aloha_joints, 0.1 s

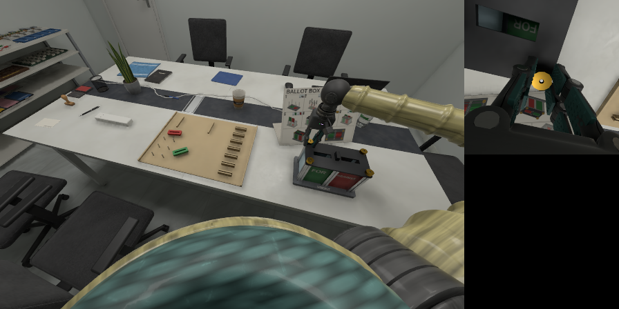R joints 145 87 32 124 -90 -86 68, 533 -490 170, 0 0 -100, 53 84 0, 24. Torso joints 616. Base. Head -15 51. Camera 124 -21 709, 61 -16 -78, -26 -97 0
[2.530, 1.514, 0.558, 2.167, -1.567, -1.501, 1.192, 0.21, 0.616, 0.000, 0.000, 0.000, -0.260, 0.890]

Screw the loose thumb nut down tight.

[2.530, 1.513, 0.558, 2.166, -1.565, -1.499, 1.184, 0.38, 0.616, 0.000, 0.000, 0.000, -0.259, 0.890]
